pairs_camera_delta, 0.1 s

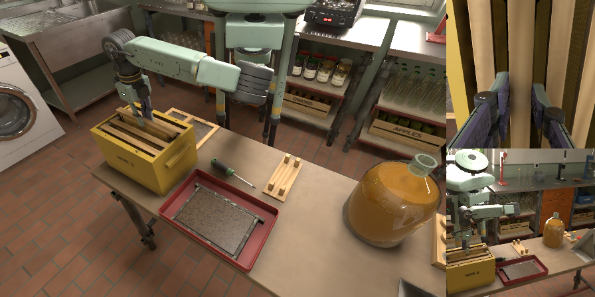R -270 -101 782, 1 71 71, -52 61 -60, 21. Base. Camera 686, -1 -71 -71

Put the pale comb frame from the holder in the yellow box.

position x=+0 y=+11 z=+11 rotation rx=+0.1 ry=+0.0 rz=+0.1 grip=-9 | base forward=+0 left=+0 turn_left=+0.0
